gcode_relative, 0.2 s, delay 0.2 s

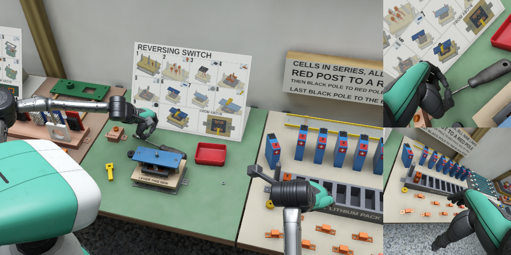R 534 -308 1069, 0 0 -100, 100 0 0, 96, tips 15 -12 123, 21 106 124, 4 106 125, -13 107 122, -28 104 102. L 580 306 904, -1 -1 -100, -98 -22 1, 0, tips 18 -35 106, 19 -56 108, 7 -44 67, -10 -42 59, -22 -41 54. Base. Camera -41 -550 1926, 50 52 -69, 68 -73 -5

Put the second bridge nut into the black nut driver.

T2 G91 G1 X-0.1 Y0.9 Z-13.7 A0.0 B0.0 C0.0 S0.0
